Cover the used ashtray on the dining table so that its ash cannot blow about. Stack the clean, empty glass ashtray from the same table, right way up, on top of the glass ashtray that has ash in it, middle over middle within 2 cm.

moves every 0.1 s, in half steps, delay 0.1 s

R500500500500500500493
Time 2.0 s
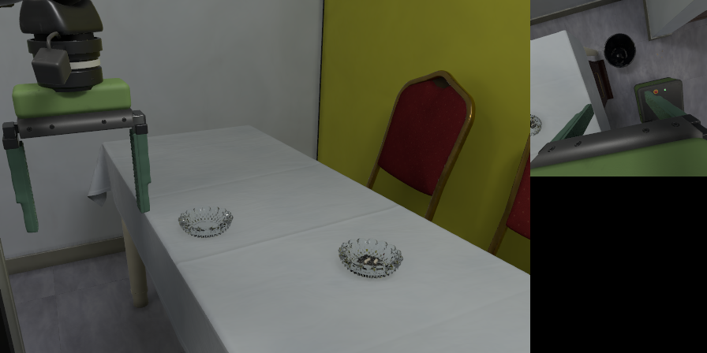C520 R450559374500600500409500458110e426492384

R508500517503496497500
R520500542507490494488
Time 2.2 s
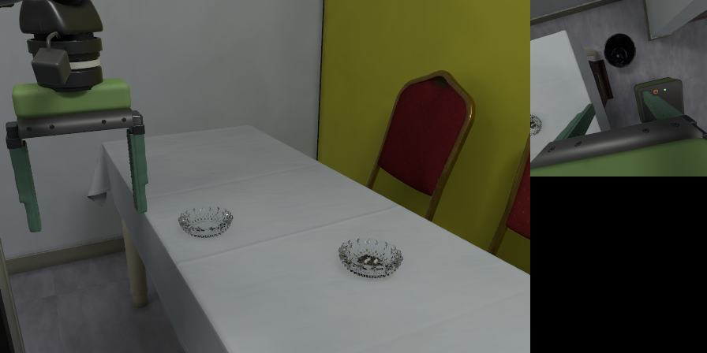C520 R450559374500600500409500458103e426492384

R535498578512480489500
R544496607517474484489
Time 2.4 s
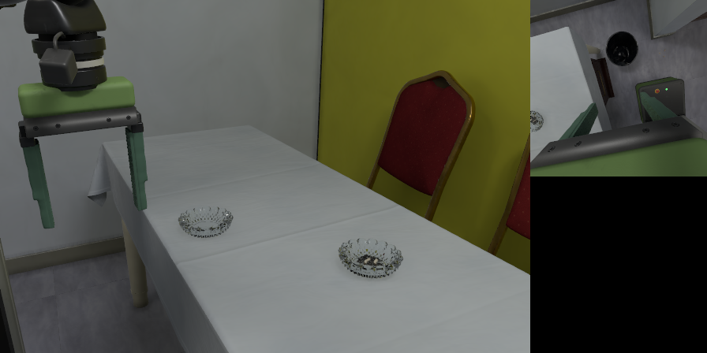C520 R451559378502600502411502455092e427492385

R549494626520470481500
R549490634522468480488
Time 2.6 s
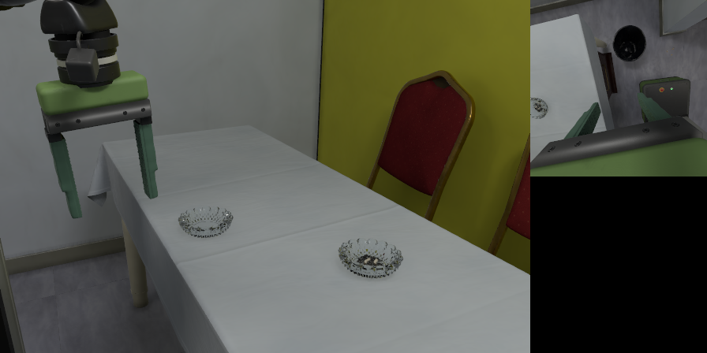C520 R455558386506600507415508449081e427492389

R546488639524468480500
R542484642523468478489
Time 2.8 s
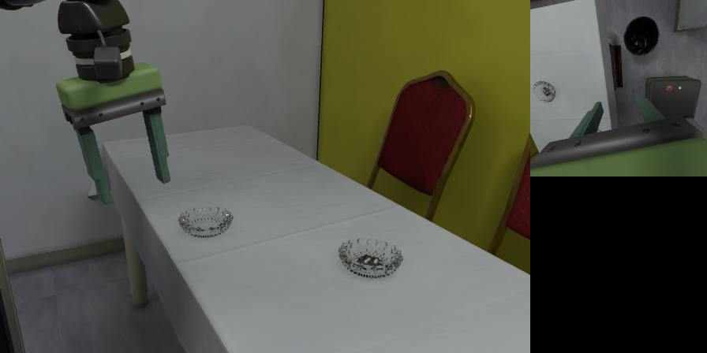C520 R459558397510599513420516442068e428492394

R537482643523468478500
R531478645523468478489
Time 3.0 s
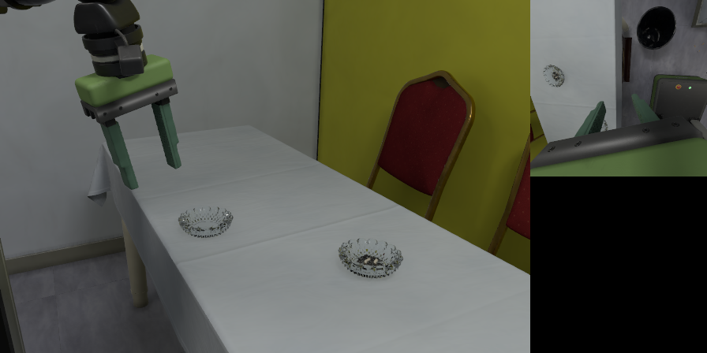C520 R462557408514597520426524437057e428492399

R527476646523470478500
R522472645526470479488
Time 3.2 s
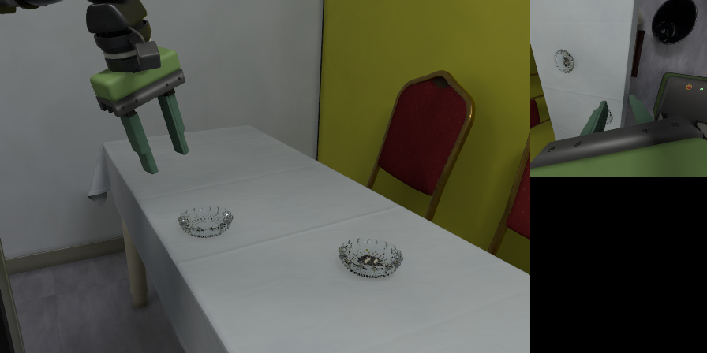C520 R464555420518595527434532432046e428492405

R517468646526470479500
R512466645526470479500
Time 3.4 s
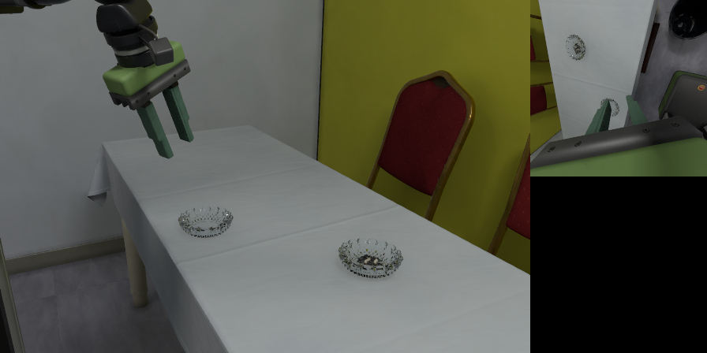C520 R466553431520592534441539429034e428492411

R506464645525472477500
R502460644526472479500
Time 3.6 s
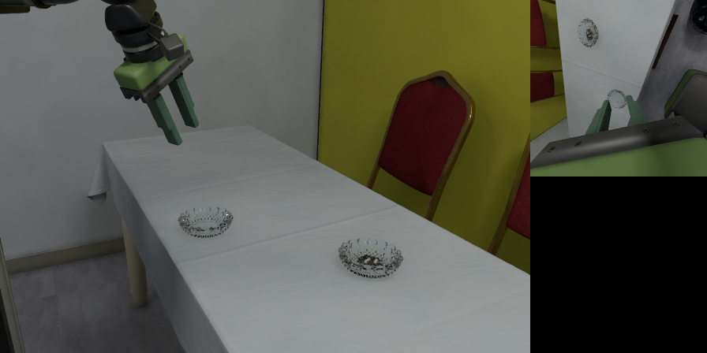C520 R467551443522588542450547428034e428492416

R498460638526474479500
R494460631524476482497
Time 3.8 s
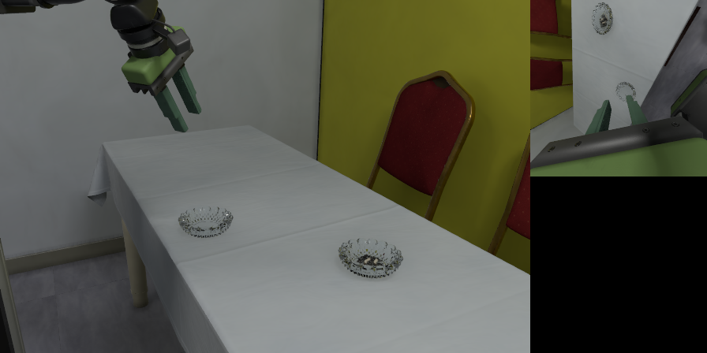C520 R467548454524584549458554428034e427492421

R492464611521480483500
R490468589518484488500
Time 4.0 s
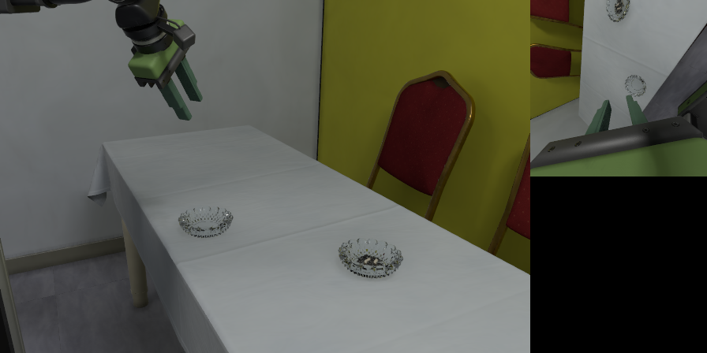C520 R467545464524579556465561429034e426492426

R494478559512490491500
R497486532
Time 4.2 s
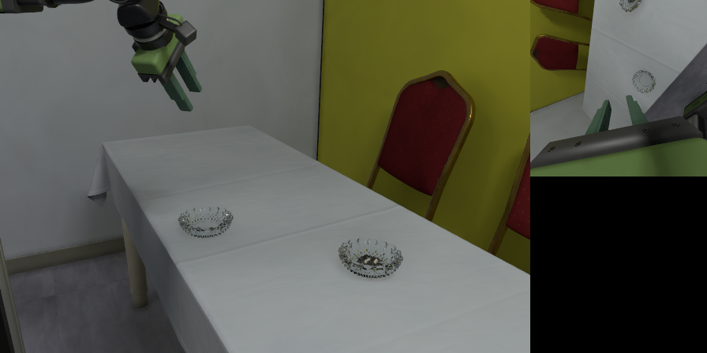C520 R466543471524576560471565430034e425492430

hold
hold
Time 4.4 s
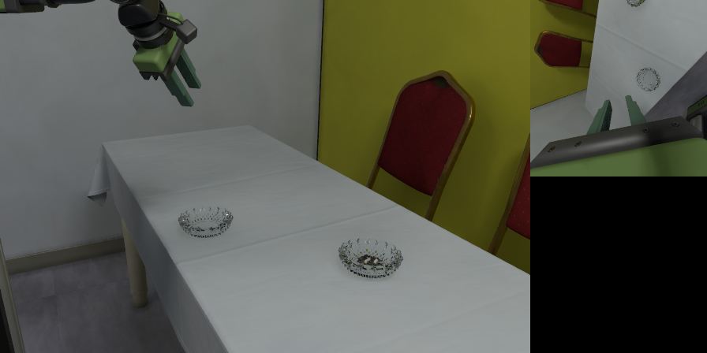C520 R466542474525575562472567431031e424492431

hold
hold
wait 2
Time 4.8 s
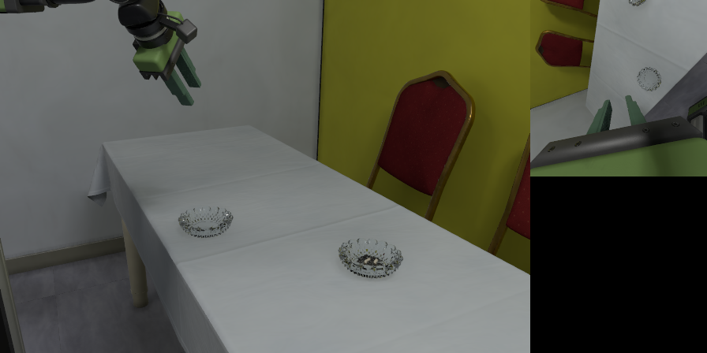C520 R466541474525574562473567431031e424492432

hold
R500504500
R500514500e500514500
R500524500e500526500
R500536500e500538500
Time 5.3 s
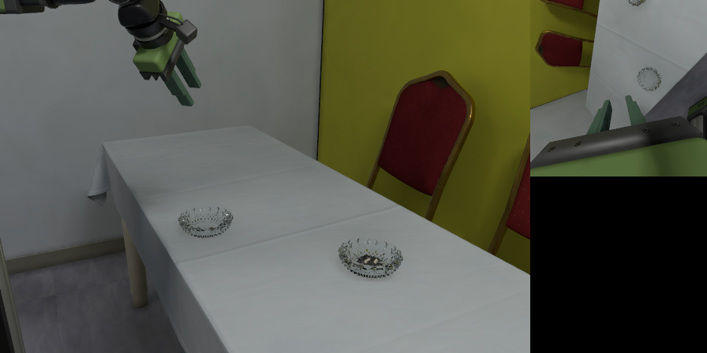C520 R466542474525574562473567431031e424492432

R500548500e500546500
R500560500e500554502
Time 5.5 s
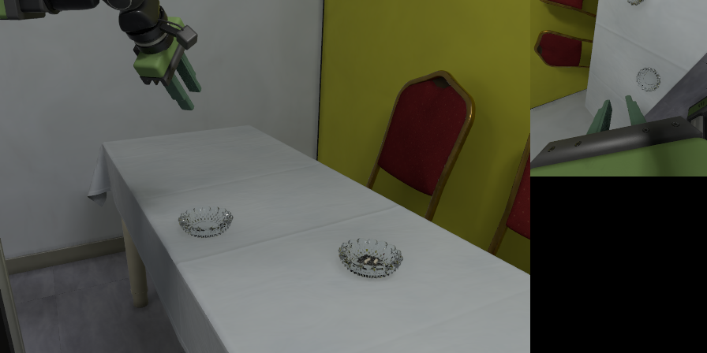C520 R466544474525574562473567431031e424494432

R500570500e503560503
R500572500e503562505
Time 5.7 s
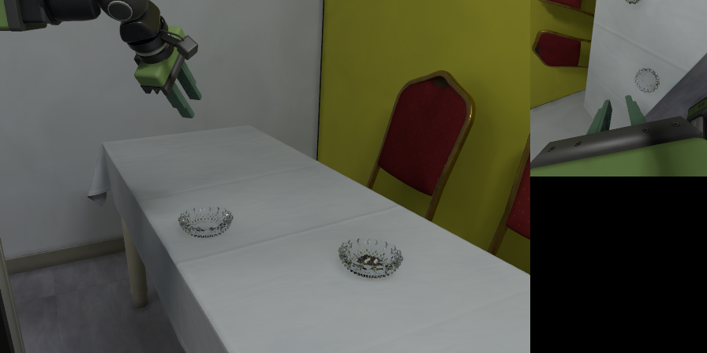C520 R466549474525574562472567431031e424499432

R500572498e503562503
R500570498e502560501
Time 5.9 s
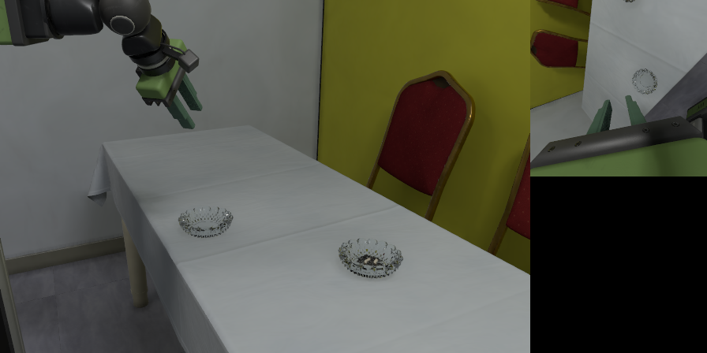C520 R466554474524575561472566430031e425504432

R500568498e502560500
R500566500e500560500
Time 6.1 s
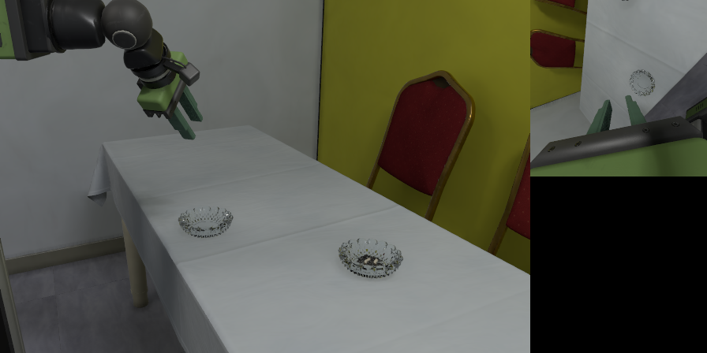C520 R466559474524575561472566430031e425509432

R500570500e502560501
R500570500e502560501
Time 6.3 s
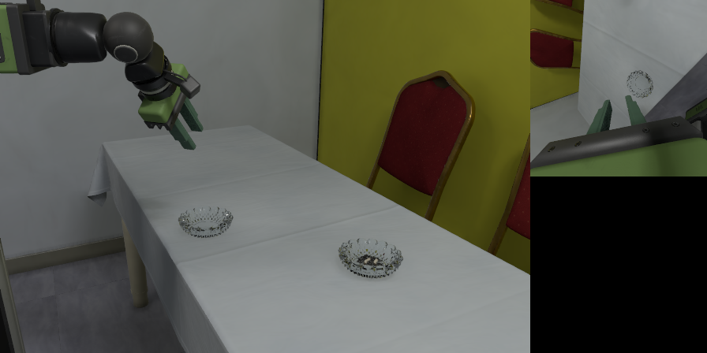C520 R466564474524575561472566430031e425514432

R500570500e502560501
R500568500e502560500
